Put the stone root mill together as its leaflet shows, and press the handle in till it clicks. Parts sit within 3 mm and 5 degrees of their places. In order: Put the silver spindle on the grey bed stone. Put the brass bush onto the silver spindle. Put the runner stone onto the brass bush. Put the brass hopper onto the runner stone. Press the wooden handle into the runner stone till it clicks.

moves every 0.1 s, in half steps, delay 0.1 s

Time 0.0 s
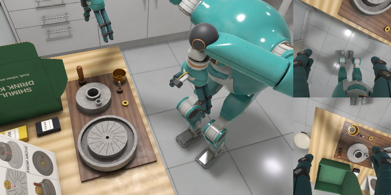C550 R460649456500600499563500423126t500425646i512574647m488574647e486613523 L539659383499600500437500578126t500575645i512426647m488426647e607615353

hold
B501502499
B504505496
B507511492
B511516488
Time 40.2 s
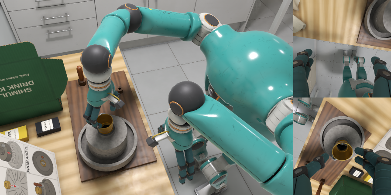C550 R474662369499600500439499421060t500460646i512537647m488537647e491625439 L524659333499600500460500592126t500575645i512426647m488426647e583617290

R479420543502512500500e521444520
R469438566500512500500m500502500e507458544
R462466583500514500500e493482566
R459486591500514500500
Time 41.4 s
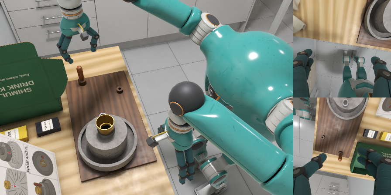C550 R451646418500600500417500444069t500456646i512543647m488542647e491619474 L524659333499600500460500592126t500575645i512426647m488426647e583617290

R459514591502516500500
R462532583502514500500
R469558566500514500500
R478580547500514500500
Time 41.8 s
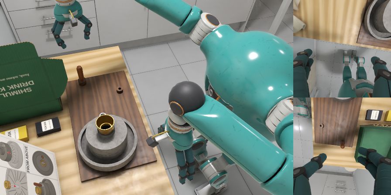C550 R441650440500600500411500455069t500456646i512543647m488542647e492624487 L524659333499600500460500592126t500575645i512426647m488426647e583617290

R490594525500512500500
R497600508500512500500e502530535
R500592500500510500500
R500582500500508500500
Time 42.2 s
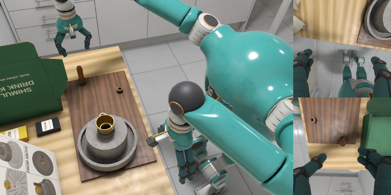C550 R439669444500600500407500463069t500456646i512543647m488542647e492629493 L524659333499600500460500592126t500575645i512426647m488426647e583617290

R500564502
R500540500500502500500
R500518498
hold
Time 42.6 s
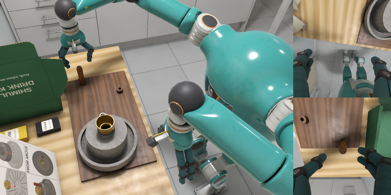C550 R439683444500600501406500467069t500456646i512543647m488542647e492634496 L524659333499600500460500592126t500575645i512426647m488426647e583617290

R500500500
hold
R500500500t500504500i500496500m500496500
R500508500t500505500i500495500m500495500
R500516500t500505500i500495500m500495500
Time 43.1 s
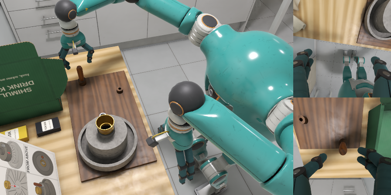C550 R439684444500600501406500467064t500459646i512540647m488540647e491634496 L524659333499600500460500592126t500575645i512426647m488426647e583617290

R500522500t500505500i500495500m500495500
R500526498t500505500i500495500m500495500
R500530500t500505500i500495500m500495500
R500530500t500505500i500495500m500495500
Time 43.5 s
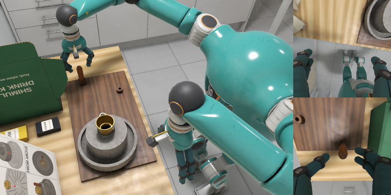C550 R439689444500600501406500467055t500464646i512535647m488535647e491636497 L524659333499600500460500592126t500575645i512426647m488426647e583617290

R500520500t500505500i500495500m500495500
R500514500t500505500i500495500m500495500
Rt500505500i500495500m500495500
Rt500505500i500495500m500495500
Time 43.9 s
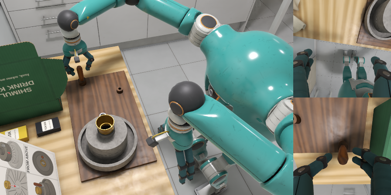C550 R439693444500600501406501467042t500470646i512529647m488529647e491638497 L524659333499600500460500592126t500575645i512426647m488426647e583617290

Rt500505500i500495500m500495500
Rt500505500i500495500m500495500
Rt500505500i500495500m500495500
Rt500505500i500495500m500495500
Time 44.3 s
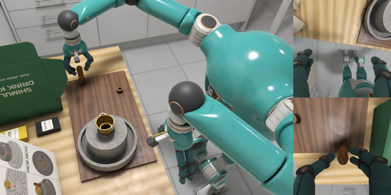C550 R439693444500600501406500467031t500476646i512524647m488524647e491638497 L524659333499600500460500592126t500575645i512426647m488426647e583617290

Rt500505500i500495500m500495500
Rt500505500i500495500m500495500
Rt500505500i500495500m500495500
Rt500505500i500495500m500495500
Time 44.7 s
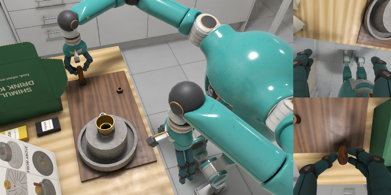C550 R439693444500600500406500467020t500482646i512518647m488518647e491638497 L524659333499600500460500592126t500575645i512426647m488426647e583617290

Rt500501500i500495500m500499500
Ri500495500
Rt500503499i500499500m500497499
Rt500516493i500491496m500487495
